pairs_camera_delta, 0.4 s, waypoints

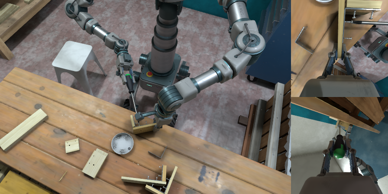R -77 -72 950, 22 84 -50, 88 6 48, 30. L 43 122 857, -18 54 82, -23 -84 50, 8. Base. Camera 1574, 2 -51 -86

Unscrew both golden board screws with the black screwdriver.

R: position x=+4 y=+0 z=+1 rotation rx=+13.2 ry=+43.2 rz=-26.8 grip=-30 | L: position x=-1 y=-1 z=+0 rotation rx=+0.0 ry=+0.0 rz=+0.6 grip=-8 | base forward=+0 left=+0 turn_left=+0.0
